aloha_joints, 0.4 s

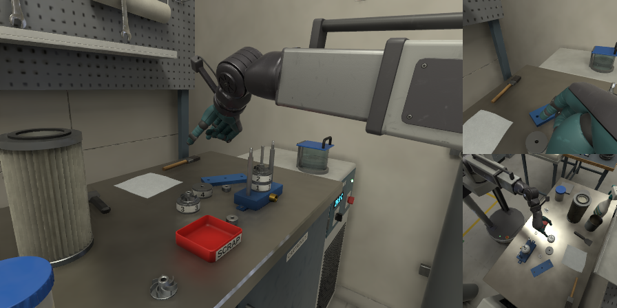R joints 2 94 107 -29 -50 95, 801 -84 185, 61 22 -76, 29 -96 -4, 40, tips 15 7 122, 15 88 122, 6 36 86, -9 32 78, -19 33 70. Torso joints 694. Base. Camera 330 341 319, 64 -72 -26, -74 -67 4
[0.044, 1.636, 0.107, -0.498, -0.879, 1.657, 0.43, 0.015, 0.007, 0.122, 0.015, 0.088, 0.122, 0.006, 0.036, 0.086, -0.009, 0.032, 0.078, -0.019, 0.033, 0.070, 0.694, 0.000, 0.000, 0.000]

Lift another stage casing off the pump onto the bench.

[0.184, 1.672, 0.070, -0.374, -0.848, 1.471, 0.43, 0.015, 0.006, 0.122, 0.015, 0.088, 0.122, 0.006, 0.036, 0.086, -0.009, 0.031, 0.077, -0.018, 0.033, 0.071, 0.694, 0.000, 0.000, 0.000]
